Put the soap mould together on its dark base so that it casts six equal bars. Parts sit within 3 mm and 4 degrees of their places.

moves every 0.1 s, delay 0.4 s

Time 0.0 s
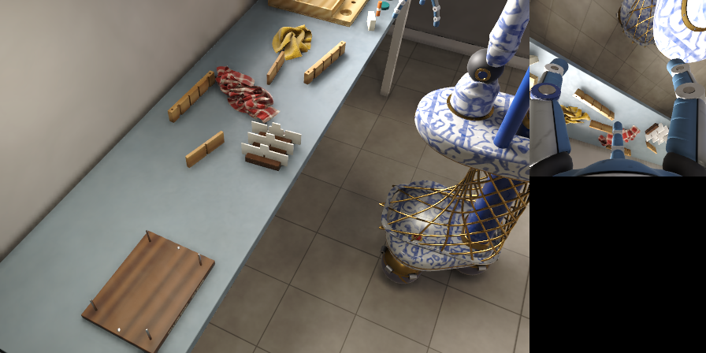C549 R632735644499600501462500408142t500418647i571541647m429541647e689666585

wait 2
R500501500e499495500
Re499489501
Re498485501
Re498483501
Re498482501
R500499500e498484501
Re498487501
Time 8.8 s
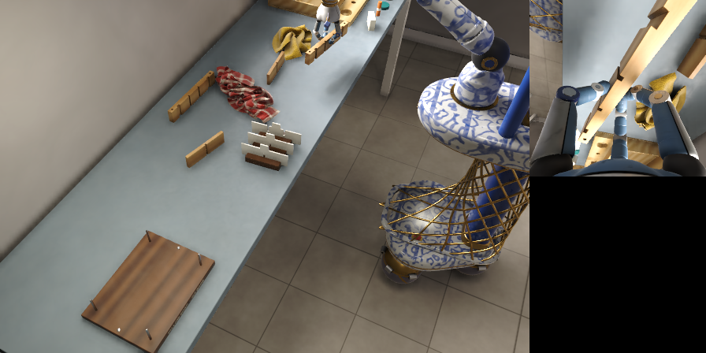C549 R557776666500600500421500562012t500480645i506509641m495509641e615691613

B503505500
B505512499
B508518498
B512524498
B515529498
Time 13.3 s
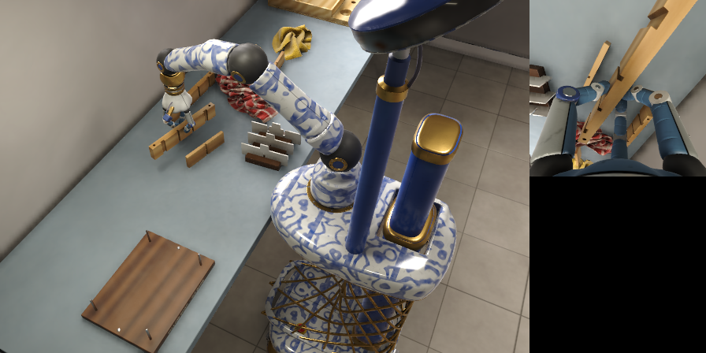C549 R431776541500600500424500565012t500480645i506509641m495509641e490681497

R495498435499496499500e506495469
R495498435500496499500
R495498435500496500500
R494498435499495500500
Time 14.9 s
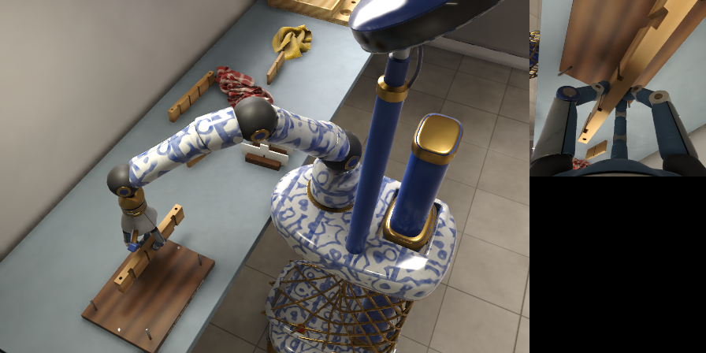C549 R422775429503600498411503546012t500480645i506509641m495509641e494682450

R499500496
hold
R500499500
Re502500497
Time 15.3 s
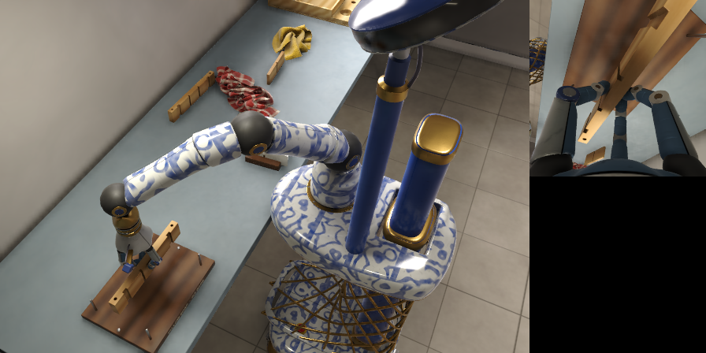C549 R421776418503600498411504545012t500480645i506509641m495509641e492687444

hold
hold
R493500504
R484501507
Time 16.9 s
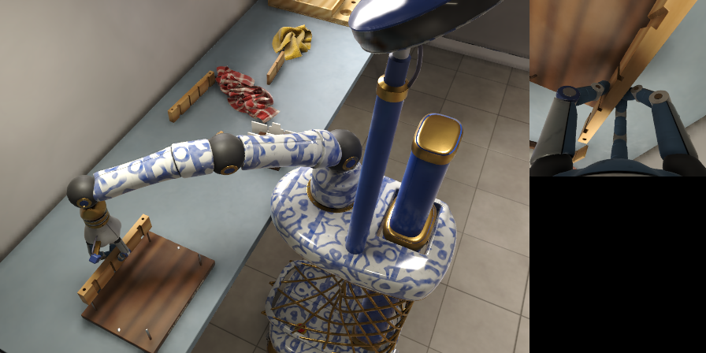C549 R399779426503600498411503545012t500480645i506510641m495510641e476709449

hold
R500500500
R499501500
R499503501
R500504501
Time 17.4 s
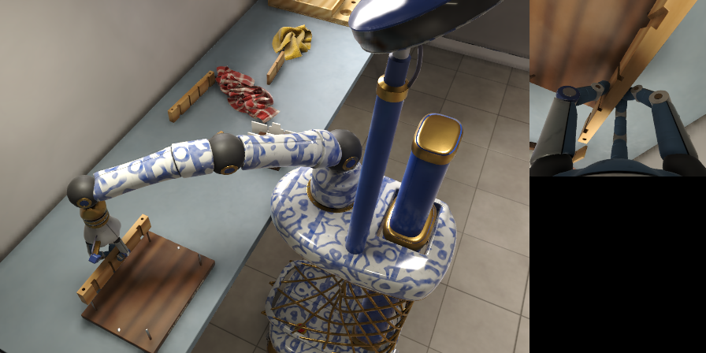C549 R399779426502600498411503545012t500480645i506510641m495510641e476709449

R501504500
R501504500
R500505500
R500507499
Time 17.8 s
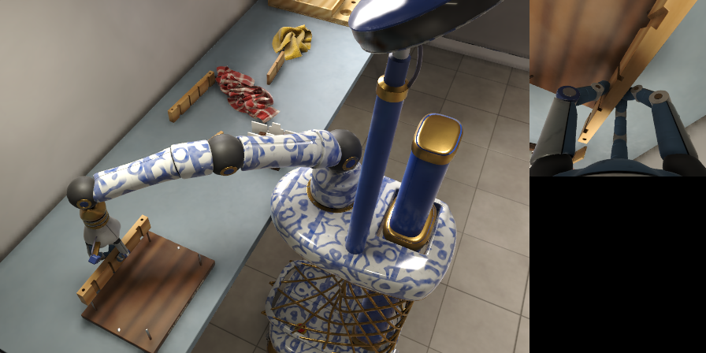C549 R399780426502600498411503545012t500480645i506510641m495510641e476710449

R500507499
R499498499
hold
hold
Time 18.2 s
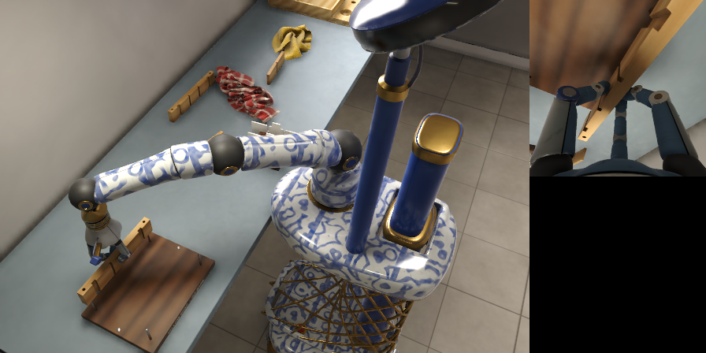C549 R399781427502600498411503546012t500480645i505510641m494509641e476710449

hold
hold
hold
R500495497
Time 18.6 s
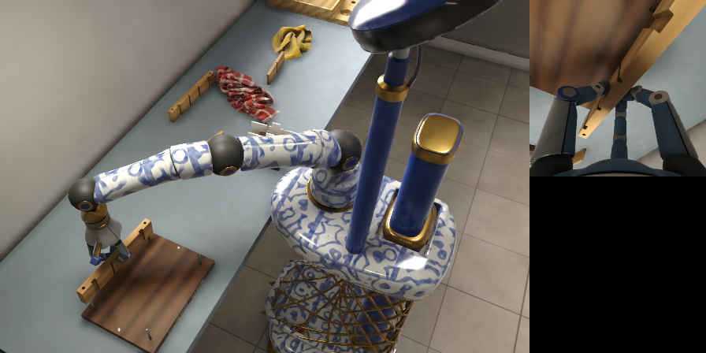C549 R399782427502600498411503546012t500480645i505510641m494509641e476710449

R500493497
R499492496501499499500
R499492495502498498500
R499492494503498498500
R500491494503499498500i483483484
R501493495502499499500
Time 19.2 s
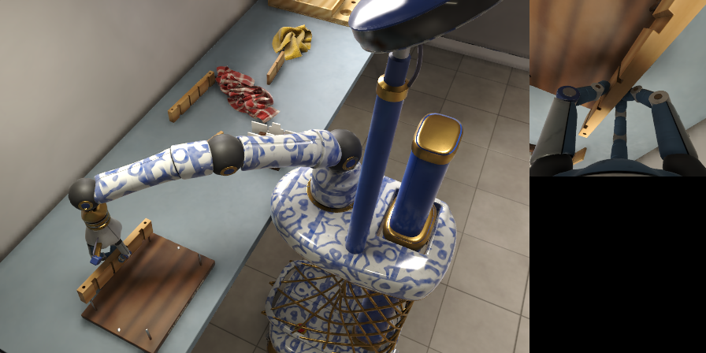C549 R399781427502600498411503546012t500480645i505510641m494509641e476710449

R501497499501499499500
hold
R500499500501500499500
hold
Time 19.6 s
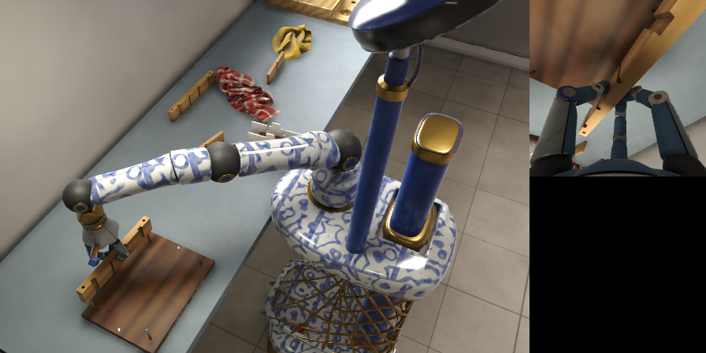C549 R399779426505600502410504543012t500479645i504510641m494509641e473718449

R500499500500500500500
hold
R501499500
hold
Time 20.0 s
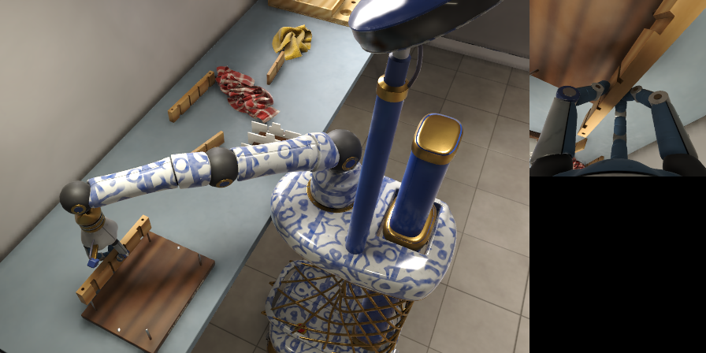C549 R399778425506600504410504542012t500479645i504510641m494509641e472723450

hold
hold
hold
R501500501
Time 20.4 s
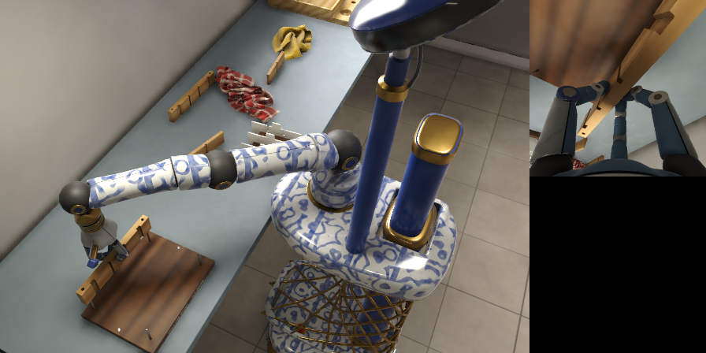C549 R399778425506600504410504543012t500479645i504510641m494509641e472723450

R501501501501499500500
R501501501
R500501501
R500501501
R501503501501500500500
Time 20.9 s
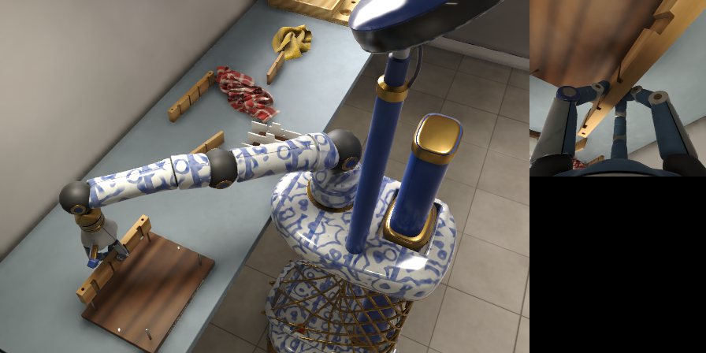C549 R399778425506600504410504543012t500479645i504510641m494509641e472721449

R501505501
R500505500
R500504500
R500505501
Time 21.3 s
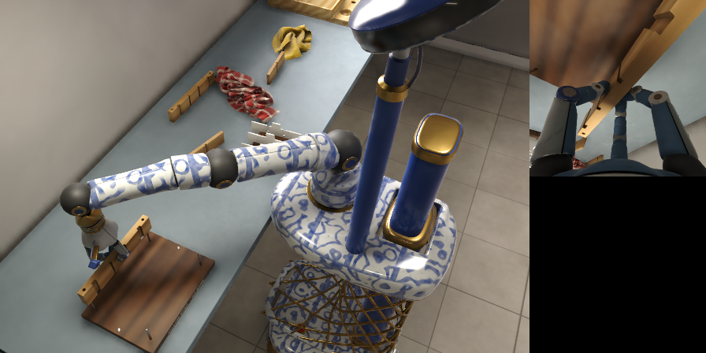C549 R399779426506600505409504542012t500479645i504510641m494509641e472722449

R501504500
R500505500
R500504500
R500504500
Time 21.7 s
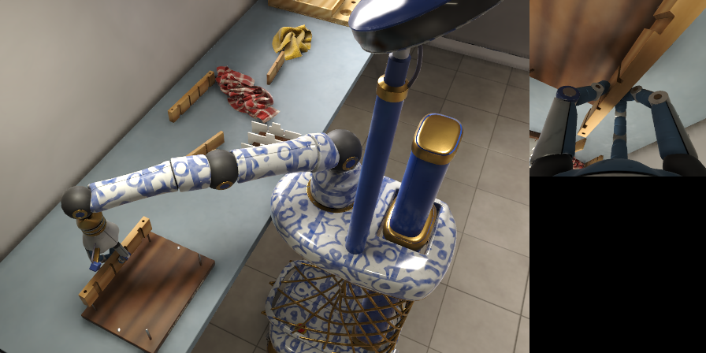C549 R399782426506600506409503542012t500479645i504510641m494509642e473722449

R501504500
R501505500
R500505500
R500505500
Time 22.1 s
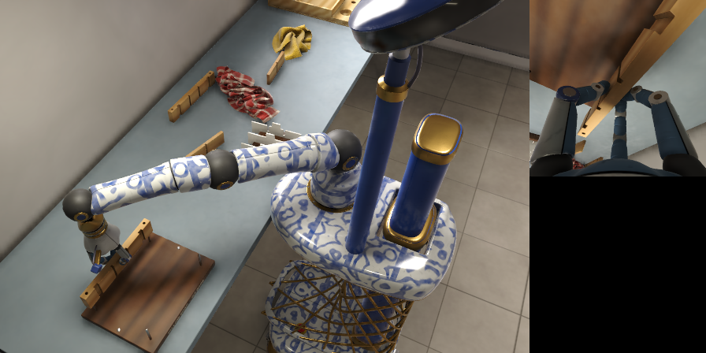C549 R399784426506600506409503542012t500479645i504510641m494509641e473721448

R500505500
R500504500
R500504501
R500505501
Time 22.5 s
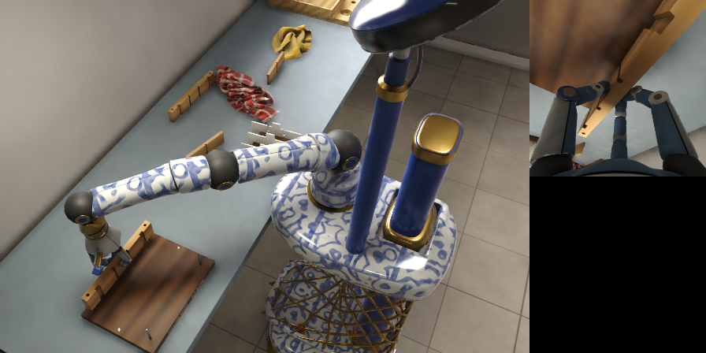C549 R399786426506600506409503542012t500479645i504510641m494509641e473722448

R500505500
R500505500
R500504500
R500504500
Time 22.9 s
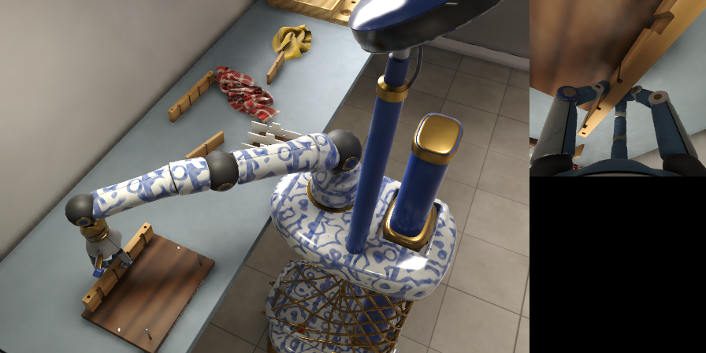C549 R399789426506600506409503542012t500479645i504510641m494509641e473722448

R500505500
R500505501
R500505501
R500504500
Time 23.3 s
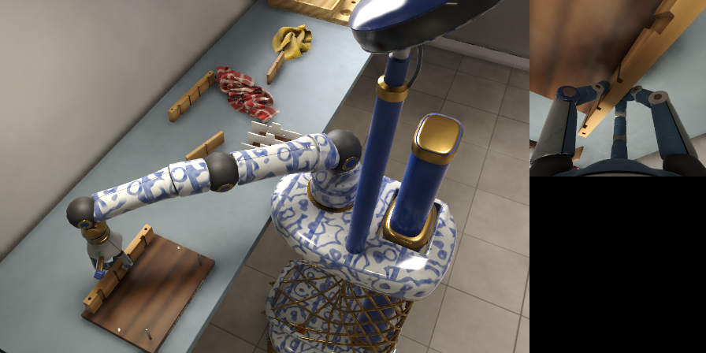C549 R399791426506600506409503542012t500479645i504510641m494509641e473723448

R500503500
hold
hold
R500502500t500514494i490491493m510491493
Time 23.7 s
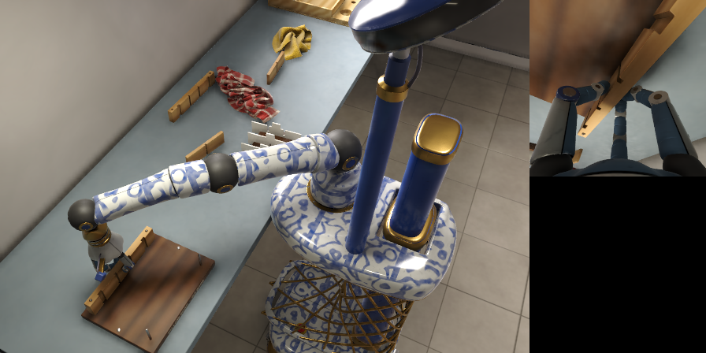C549 R399794426506600506409503542012t500479645i504509641m494509641e472724448

R500503500t500499500i499500500m501500500
R500502501i501500500m499500500
Rt500499500i501501500m499501500
R500500500t500499500i501501500m499501500
R500497500t500498500i502501500m498501500
R500490500t500491500i513504502m488504502
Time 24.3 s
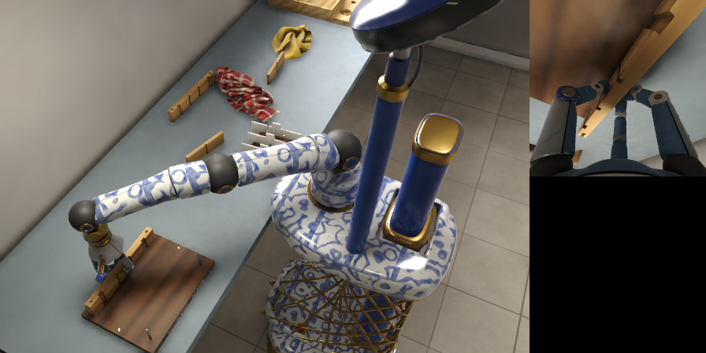C549 R399794426506600505409503542015t500478646i505510642m493510642e472725448

R501482501t500485500i521507503m480507503
R502472505t500484501i523508504m478508504
R502465512t500491500i517506502m484506502
R505472531500500501500t500497500i510503501m490504501
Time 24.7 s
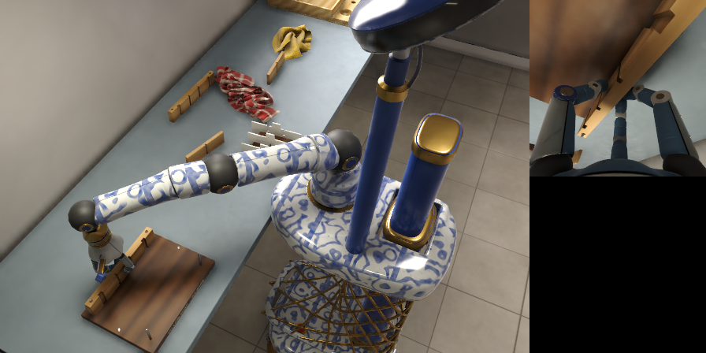C549 R399794426506600506409503542018t500476646i507512642m492511642e472725448

R508483549501500502500i505502501
R511492560i503501501
R511497562502501501500
R511500563502501502500
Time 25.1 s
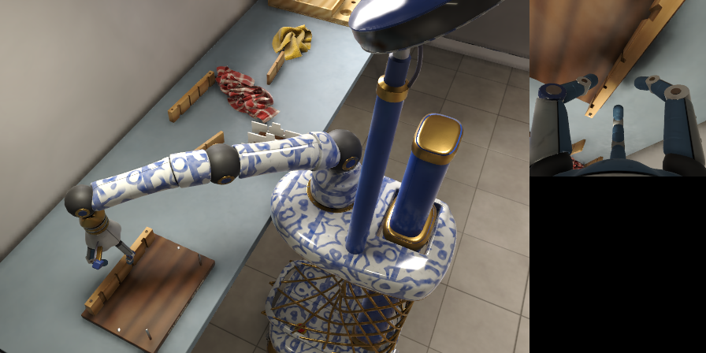C549 R400782430506600505409503542060t500459647i531519646m469519646e474717449

R511499563502501503500
R511499563502501502500e509480519
R511500562502501502500
R511500563503501503500
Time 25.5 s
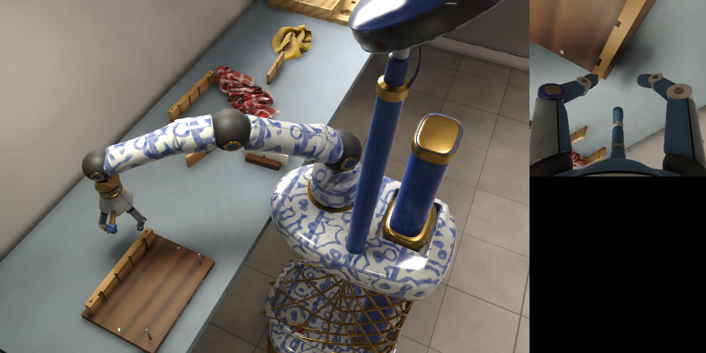C549 R404779455503600507409500542064t500459646i535520647m466520646e480697456

R511499563502501503500
R511499562502501503500
R510500562502501503500
R510500563503501503500
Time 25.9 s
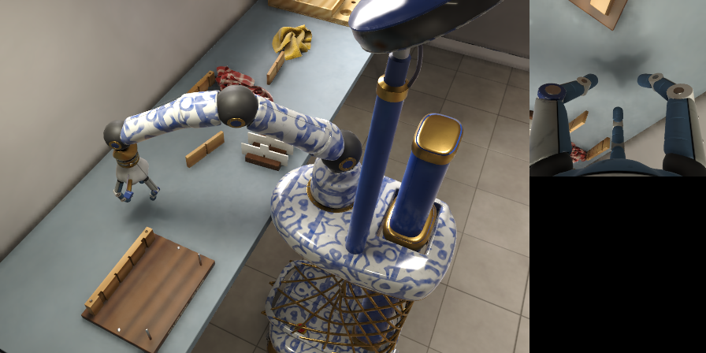C549 R408779479499600509410496543065t500459646i535520647m466520646e484687465

R510500562503501503500
R511500562502501503500
R511500562502501503500
R511500563502502503500
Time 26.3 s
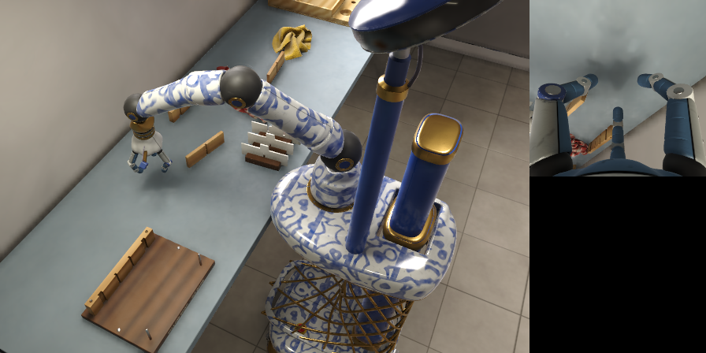C549 R413779510494599512411489545065t500459646i535520647m466520646e486682477

R510500562502501503500
R510499563502501503500
R510499563502501504500e501510530
R510500563502501504500
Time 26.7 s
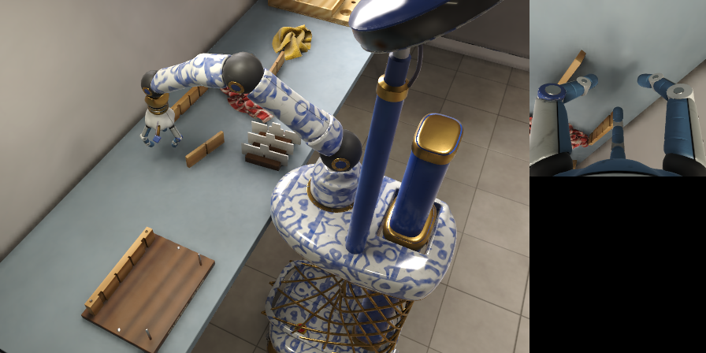C549 R417779534491598515412485545065t500459646i535520647m466520646e487682489

R510500562502501503500
R511501563502501503500
R510503562502501503500
R510505560
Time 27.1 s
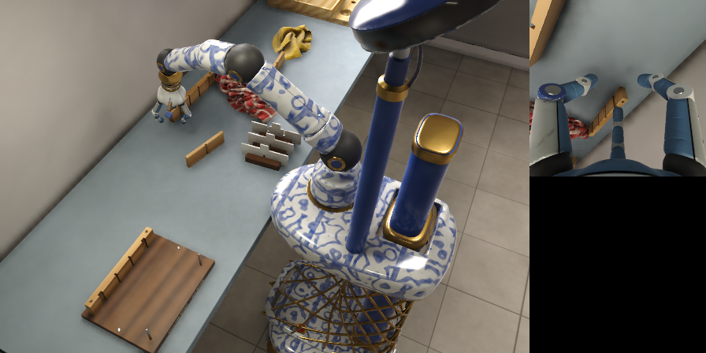C549 R422779565486597518414479547065t500459646i535520647m466520646e487685503

R509507556502500502500
R508509548502500502500
R507508538501501502500
R504506527
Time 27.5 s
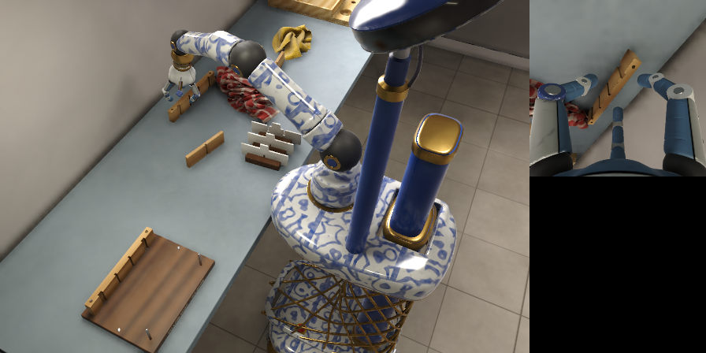C549 R426780589483597520415476547065t500459646i535520647m466520646e489694519

R502504518501500501500
R501502509
hold
hold
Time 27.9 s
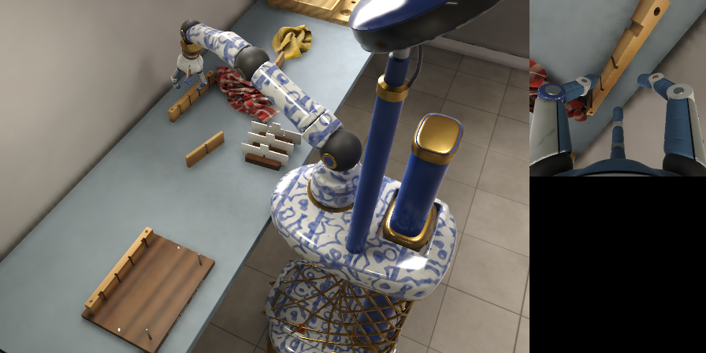C549 R430783611482596521416474548065t500459646i535520647m466520646e491709534

hold
R498508498t500505500i495497500m504497500
R496516497t500511500i490494500m509494500
R497524497t500512500i490494500m510494500
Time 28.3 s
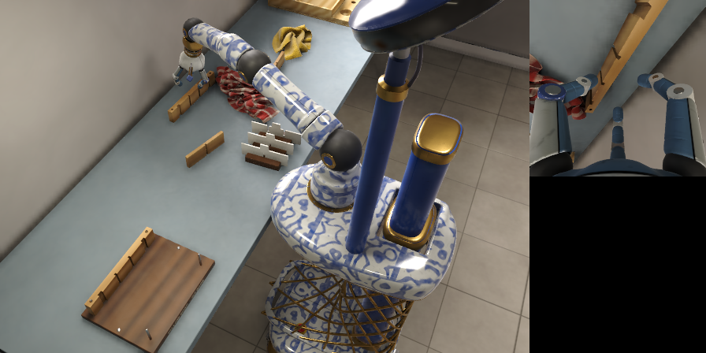C549 R431784615481596522416473547065t500459646i535520647m466520646e492714537

R498526498500499501500t500512500i489494500m510494500
R499523499t500512500i489494500m510494500
R501517500t500512500i489494500m510494500
R501508500t500508500i496497499
